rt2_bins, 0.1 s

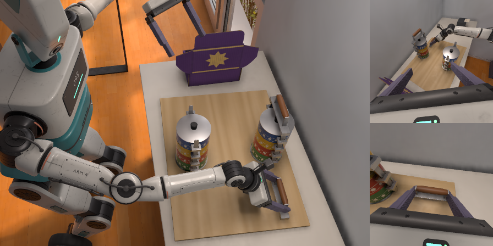R 814 -168 47, 69 15 -71, 22 -98 0, 95. L 462 183 349, 56 -48 -67, -65 -76 0, 128. Base. Camera 529 -725 1176, -4 58 -81, 99 10 2

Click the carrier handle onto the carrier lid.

0 119 132 139 128 128 128 85 128 128 128 128 128 128 0 128 128 128
